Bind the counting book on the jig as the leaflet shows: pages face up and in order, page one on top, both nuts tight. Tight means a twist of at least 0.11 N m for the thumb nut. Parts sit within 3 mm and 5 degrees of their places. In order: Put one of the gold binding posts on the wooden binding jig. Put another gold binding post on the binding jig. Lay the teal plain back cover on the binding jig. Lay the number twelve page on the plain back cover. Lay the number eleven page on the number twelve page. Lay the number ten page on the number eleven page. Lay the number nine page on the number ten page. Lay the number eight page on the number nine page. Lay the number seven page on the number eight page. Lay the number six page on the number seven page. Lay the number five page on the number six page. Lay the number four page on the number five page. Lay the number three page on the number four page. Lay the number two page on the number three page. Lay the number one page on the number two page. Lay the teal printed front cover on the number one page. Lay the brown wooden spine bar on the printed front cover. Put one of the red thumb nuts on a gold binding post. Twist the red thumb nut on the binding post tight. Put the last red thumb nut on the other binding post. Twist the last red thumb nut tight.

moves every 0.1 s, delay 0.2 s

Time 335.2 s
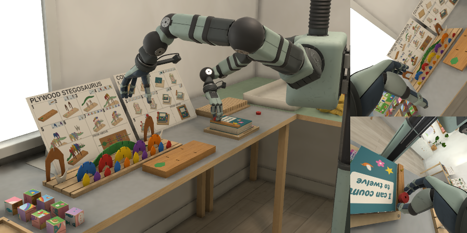C517 R547654752499600500537500407033t513516604i520562606m505562605r492534555e587580742 L472591598500600500567500426081t513510603i518411604m503411605r489410602e544537542

R501498499500485500500
R502498500
hold
Rt500501500i500497500m500499500
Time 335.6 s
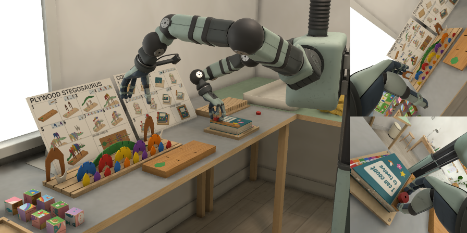C517 R547654751500600499579499439033t513516604i520562606m505562605r492534555e581584736 L471591598500600500567500426081t513510603i518411604m503411605r489410602e544538542

R502500499501501500500t500505500i500494500m500495500
Ri500493500m500495500
R502499499500501500500t500505500i500493500m500495500
R502499499500502500500t500504500i500493500m500495500
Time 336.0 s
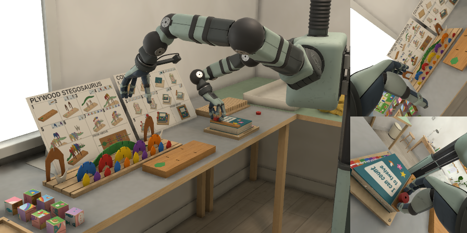C517 R547654752500600500579500438029t513518605i520559606m505561605r492534555e581584736 L472591598500600500567500426081t513510603i518411604m503411605r489410602e544538542

R502499499500503500500t500499500i500498499m500495500
R502499499500504500500m500495500
R502499500500509500500t500503499i500496499m500499499
R501499500500516500500t501510498i499494499m500499499
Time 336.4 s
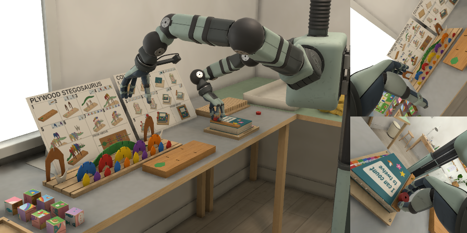C517 R547654751500600500577500436022t513520605i520554606m505555606r492534555e581583736 L472591598500600500567500426081t513510603i518411604m503411605r489410602e544538542

R501499500500531500500t501514497i499492498m500497498r500500497
R501498500500546500500m500496498
R502498500500553500500m500495498
R501498499500553499500t503512497i498492498r500500498
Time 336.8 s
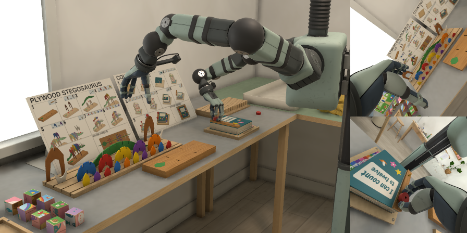C517 R547655751500600500556500417019t512521604i521553606m505554605r492534554e584581740 L471591598500600500567500426081t513510603i518411604m503411605r489410602e544538542

R501498499500553499500t504514497i498491498m499494498r500500498
R501497500500555499500i498491497r500500498
R500497501501557500500t504515496r500500498
R500498501501556500500i498490497r500500498
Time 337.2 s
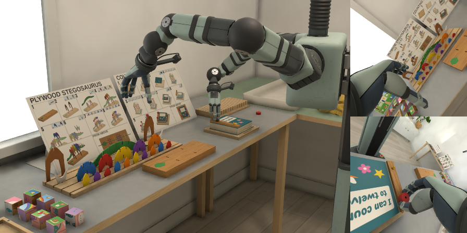C517 R547655751501600500480500402019t511522604i521552606m505554605r492534551e588567745 L472591598500600500567500426081t513510603i518411604m503411605r489410602e545538542

R501498500501557500500i498490497r500501498
R501498500501556500500
R501498500501557499500
R501499500501556499500
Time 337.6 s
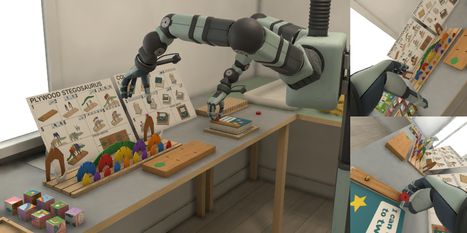C517 R547655752501600499412500452018t512522604i521553606m505553605r492534549e589549742 L472591598500600500567500426081t513510603i518411604m503411605r489410602e544538542

R501499500501553499500r500501499
R502499499501549500500
R502499499501546500500
R501499500500545499500
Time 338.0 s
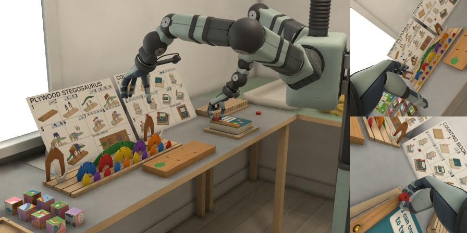C517 R547655752501600499406501533018t512522604i521553606m505553605r492535548e587540736 L472591598500600500567500426081t513510603i518411604m503411605r489410602e544538542

R501499500500545499500
R501500499501549499500
R501500499501554499500
R501500499501557499500
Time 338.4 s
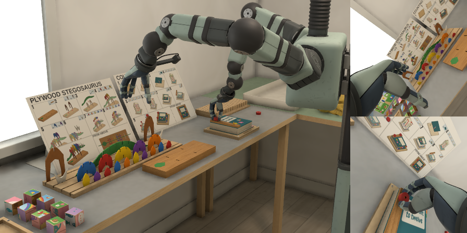C517 R547654752500600499441501581018t512522604i521553606m505553605r492535547e578540725 L471591598500600500567500426081t513510603i518411604m503411605r489410602e544538542

R501500499500558499500
R501500499500558499500
R502500499500558499500
R502500499500556499500
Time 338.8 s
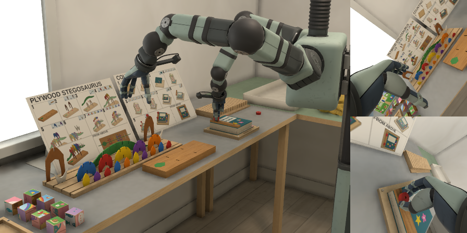C517 R547654752500600500528500596018t512522604i521553606m505553605r492535547e570548718 L471591598500600500567500426081t513510603i518411604m503411605r489410602e544538542

R503500499500556499500
R503500499500549500500e493545489
R502500499500537500500e497534490
R501500499500523500500
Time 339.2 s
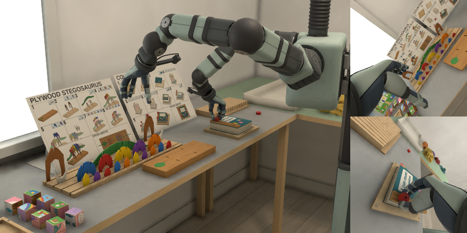C517 R547654751501600500587499550018t512522604i521553606m505553605r492535547e566565716 L471591598500600500567500426081t513510603i518411604m503411605r489410602e545538542

R502500499
R502500499499502500500t504515496i497489496r499501500
hold
hold
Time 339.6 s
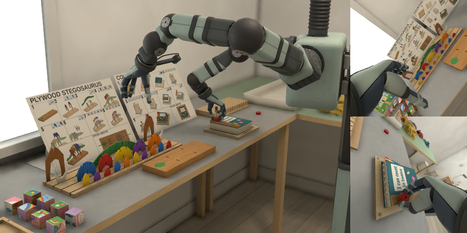C517 R547654751500600501600500504018t512522604i521552606m505553605r492535547e565574713 L472591598500600500567500426081t513510603i518411604m503411605r489410602e545538542

hold
R503499500500499501500t501508498i499494498m500497499
R503499501500497501500t499500500i501500500m500501500
R502499500500490500500i500501500
